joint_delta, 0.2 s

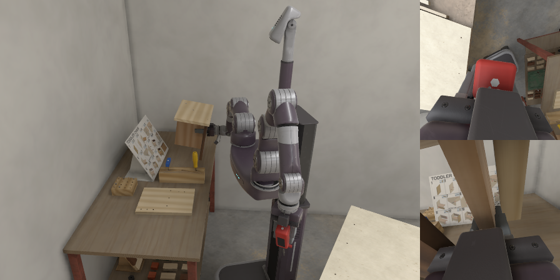R joints 95 77 27 47 -81 -84 26, 232 -712 960, 96 -27 -2, -27 -96 3, 22. L joints 85 4 19 124 1 32 -35, 88 467 1079, 1 1 -100, 77 -64 0, 46. Torso joints 799. Base. Camera 498 1293 1908, -16 -88 -45, -98 18 0

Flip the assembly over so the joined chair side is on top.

R501519492490503492520479 L501502500498501500498490 B500500500
